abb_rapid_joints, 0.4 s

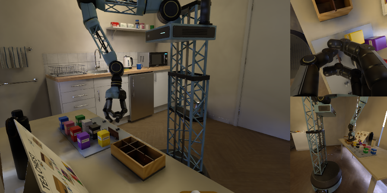R joints 16 78 24 126 5 -29 -17, 478 178 126, 16 34 -93, 99 -1 17, 13, tips 0 -13 176, 30 -15 154, 0 23 178, -30 -23 134. Torso joints 822. Base. Camera 648 1061 481, -35 -90 -25, -93 37 -2
MoveAbsJ [15.7,78.3,24.5,126.4,5.3,-29.3,-17.3], vmax, fine, tool0;
g_MoveTo 12.7;
Set_thumb [0.0,-12.9,175.6];
Set_index [30.3,-14.9,153.9];
Set_middle [0.0,23.1,177.9];
Set_ring [-30.3,-23.4,134.3];
Set_torso [822.0];
Set_base [0.0,0.0,0.0];

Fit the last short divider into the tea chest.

MoveAbsJ [19.5,77.6,20.9,120.7,-5.1,-15.0,-25.9], vmax, fine, tool0;
Set_thumb [0.0,-13.0,175.6];
Set_index [30.3,-14.7,154.4];
Set_middle [0.0,23.0,178.0];
Set_ring [-30.3,-23.3,134.5];
Set_torso [823.5];
Set_base [0.2,0.0,0.0];
